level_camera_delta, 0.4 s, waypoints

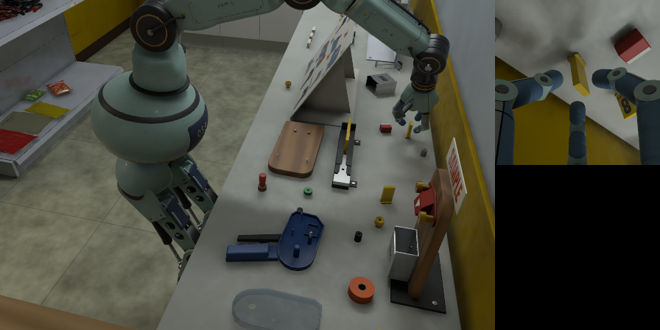R 474 649 1029, 14 94 30, -24 -26 93, 34, tips 0 -25 147, 22 12 147, -22 13 147. Base. Camera 704, 0 62 79, 100 0 0

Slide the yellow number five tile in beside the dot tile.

R503518505500500500483t500508500i492495500m509495500 B500500500
